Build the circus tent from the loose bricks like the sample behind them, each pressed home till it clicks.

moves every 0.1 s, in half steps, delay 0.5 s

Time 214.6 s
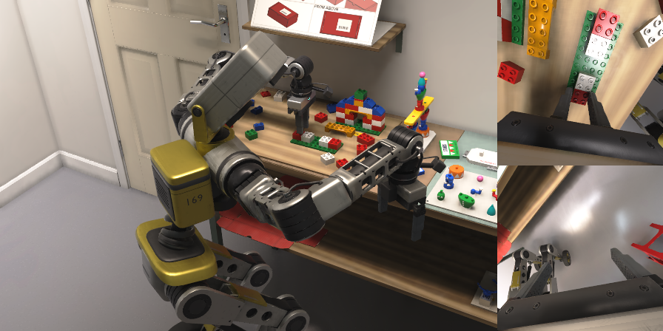C533 R569729530500600500544500410110e510686490 L522755691500600500456500410040e460711725

L423500573501462502500
L420500573501462502500
L420502573500462500500
L422500572500464500500
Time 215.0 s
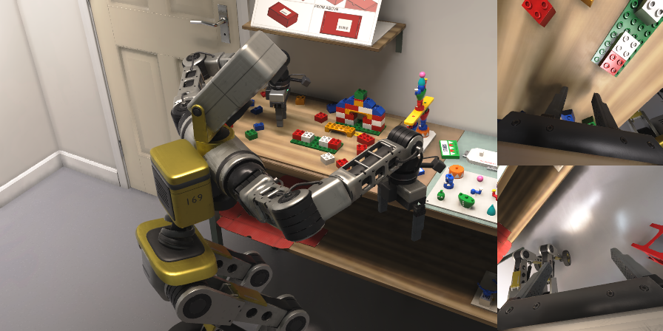C533 R569729530500600500544500410110e510686490 L505755706501600500482500402046e437713728

L425500570501466502500
L431502564501468502500
L448502549500474500500
L466500533500482500500
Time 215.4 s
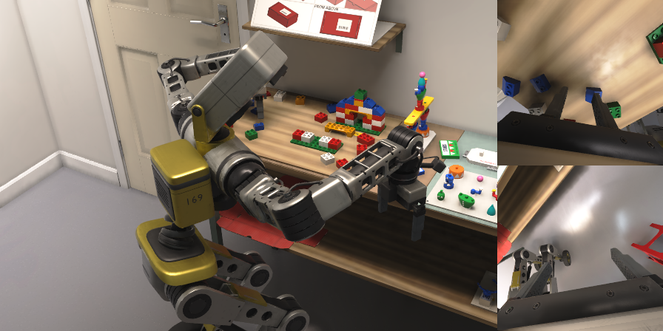C533 R569729530500600500545500410110e510686490 L485755725501600500515500401046e417717724

L484500517
hold
L500500500
hold
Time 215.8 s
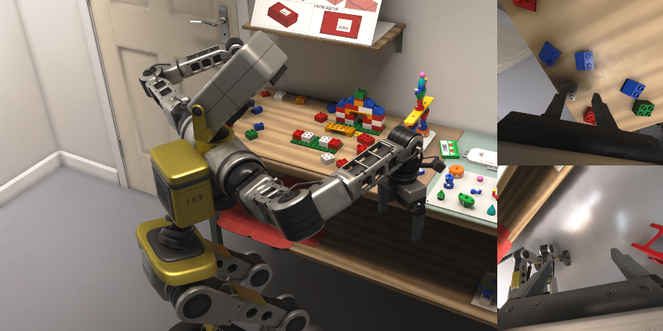C533 R569729530500600500545500410110e510686490 L473755736501600500535499406046e405719719

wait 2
L502516499
L502532499
L500534500
L500526500
L500516500
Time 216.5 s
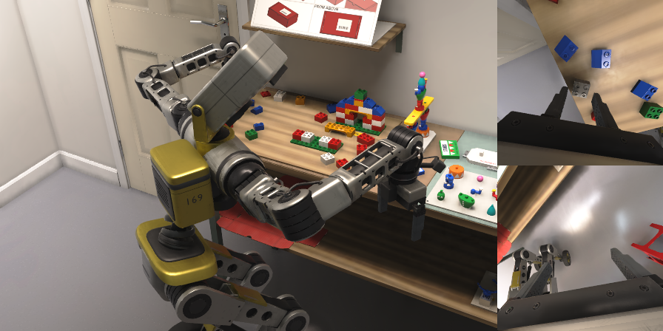C533 R569729530500600500545500410110e510686490 L471755738500600500538500408046e404719718

L501508502500500500460
L500502500500500500460
L500500500500500500469
hold
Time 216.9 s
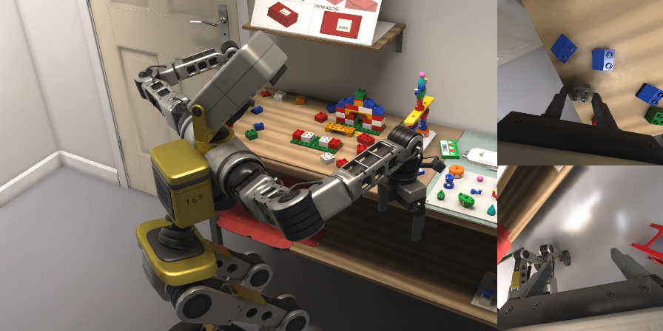C533 R569729530500600500544500410110e510686490 L471761738500600500538500408046e403719718

L502496499
L507482493500504500500
L518468484500510500500
L540470461500520500500
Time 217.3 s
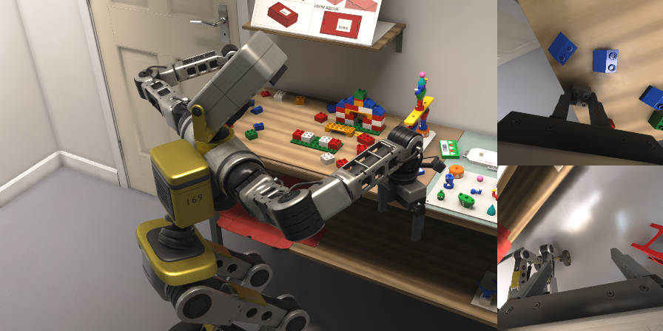C533 R569729530500600500544500410110e510686490 L471763738500600500538500408031e403719718

L559478443500532500500
L569486434500538500500
L572492430498538501500
L574492429500538500500e575484522
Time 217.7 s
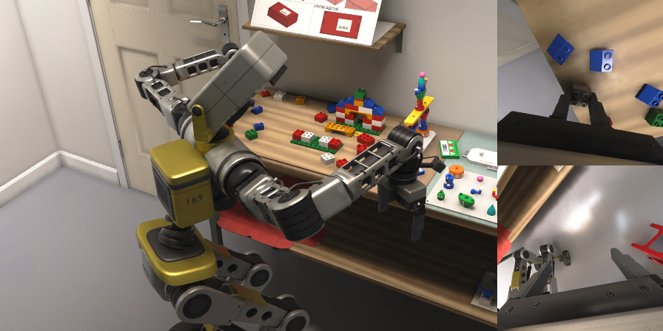C533 R569729530500600500545500410110e510686490 L474758735500600500533500406031e404719719

L574492429500540500500e580480519
L574492429499540498500e584478514
L574492429499540498500
L574490429500540500500
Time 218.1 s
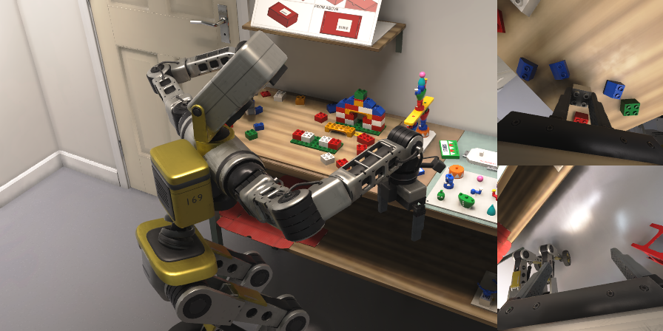C533 R569729530500600500545500410110e510686490 L487756723500600500509500400031e417717724

L572492430500540500500
L569494434499538498500
L563498438499534498500
L547504454500524500500
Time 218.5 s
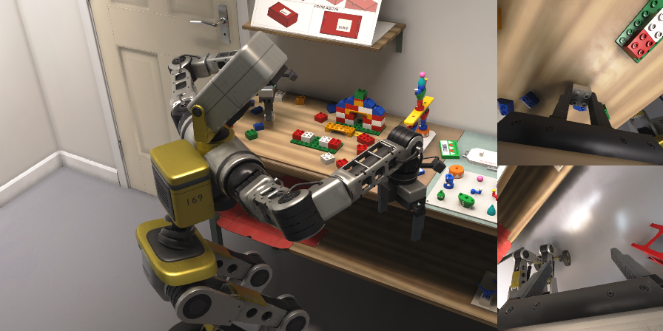C533 R569729530500600500544500410110e510686490 L505753705500600500475500403031e436712727

L528508473500514500500
L512506488499508498500
hold
hold
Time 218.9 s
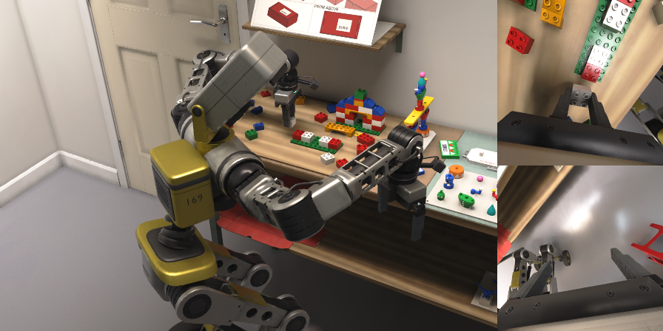C533 R569729530500600500544500410110e510686490 L519752692500600500451500413031e456710726

hold
hold
hold
hold
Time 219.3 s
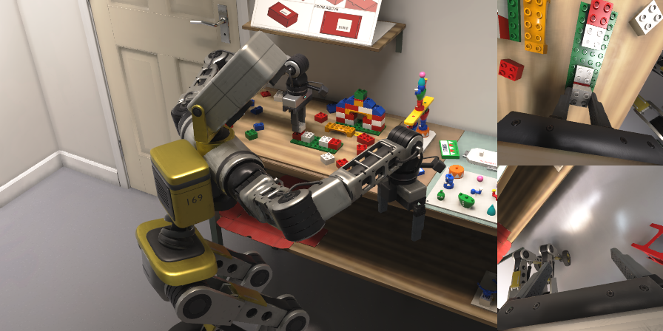C533 R569729530500600500545500410110e510686490 L522754688500600500445500417031e461710724

L500508500
L503516501
L499512503
L497506502
L498508501
L500508500
L502506499
